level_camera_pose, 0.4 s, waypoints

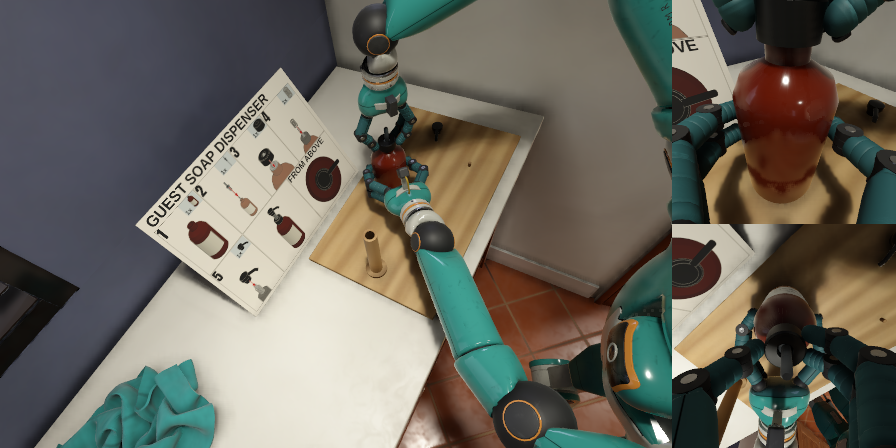R -2 593 550, 0 100 0, 92 0 39, 31, tips 0 -25 146, 12 23 146, -12 23 146. L 0 677 546, -26 25 93, 96 1 27, 67, tips 0 43 145, 12 -41 146, -12 -42 147. Base. Camera 765, -15 84 52, 99 17 0
R500648388500600500592500539031t500500500i500500500m500500500 L500669387474525593596501527067t500500500i500500500m500500500 B500500500

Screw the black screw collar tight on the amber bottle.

R499648388500600500543500590037t500498500i500503500m500503500 L500669387474525593596501527052t500482497i500515498m500514498
